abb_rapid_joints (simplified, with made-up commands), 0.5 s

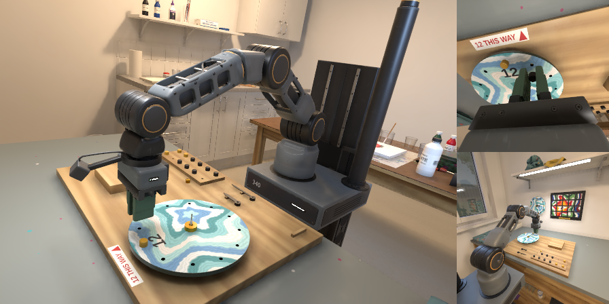R joints -7 50 62 0 69 7, 643 67 85, -1 -1 -100, -1 -100 1, 14. Torso joints 486. Base. Camera 858 517 393, -64 -69 -33, -75 65 12
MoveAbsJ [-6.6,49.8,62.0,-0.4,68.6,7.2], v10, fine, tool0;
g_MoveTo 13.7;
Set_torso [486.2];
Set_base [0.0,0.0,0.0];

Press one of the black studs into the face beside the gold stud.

MoveAbsJ [-6.7,51.0,61.4,-0.3,67.9,7.3], v20, fine, tool0;
g_MoveTo 0.0;
